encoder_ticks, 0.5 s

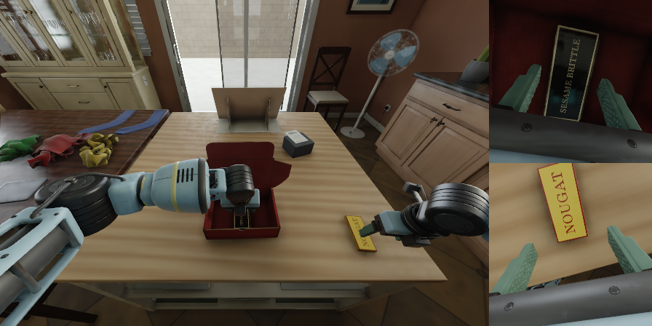R joints 85 82 -70 127 68 -75 53, 414 -391 95, 21 -3 -98, -10 -99 1, 86. L joints 103 15 -92 94 60 -82 82, 521 12 56, 27 -1 -96, 0 -100 1, 69. Torso joints 389. Base. Head 0 42. Camera 204 0 558, 74 0 -67, 0 -100 0
3016,2982,1246,3492,2823,1199,2649,86,3220,2219,998,3119,2727,1115,2979,69,389,0,0,2048,2049,2526

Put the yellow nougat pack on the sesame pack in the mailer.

3007,2882,1182,3350,2767,1262,2625,86,3285,2307,1037,3249,2773,1163,2808,69,388,0,0,2048,2047,2526
